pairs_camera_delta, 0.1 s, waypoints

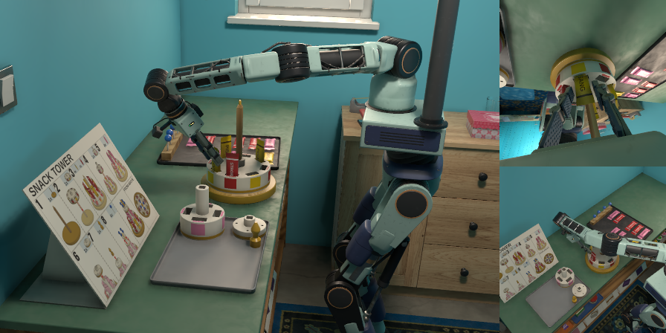R -110 -32 1705, 47 65 60, -53 -34 78, 45. Base. Camera 1518, 2 -92 -39

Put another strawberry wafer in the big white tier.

position x=-10 y=-15 z=-17 rotation rx=-0.6 ry=-0.4 rz=+0.3 grip=+1 | base forward=+0 left=+1 turn_left=+0.0
